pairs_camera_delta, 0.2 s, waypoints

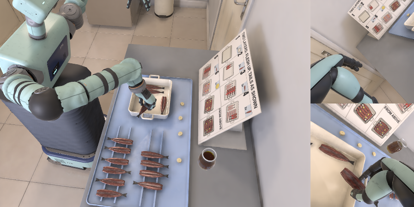R -41 11 922, -23 48 85, 85 53 -8, 12, tips 13 23 104, 13 57 105, 5 37 58. L -84 -467 1085, 0 59 81, -98 -16 12, 81, tips 13 10 103, 18 -89 104, 3 -90 105. Base. Camera 827, 0 -59 -81

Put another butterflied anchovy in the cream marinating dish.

R: position x=-8 y=-25 z=+20 rotation rx=+1.9 ry=-10.2 rz=-9.0 grip=-12 thumb thumb_x=+0 thumb_y=+2 thumb_z=-1 index index_x=+1 index_y=-2 index_z=+0 middle middle_x=+0 middle_y=+0 middle_z=+0 | L: position x=+0 y=+0 z=+0 | base forward=+0 left=+0 turn_left=+0.0
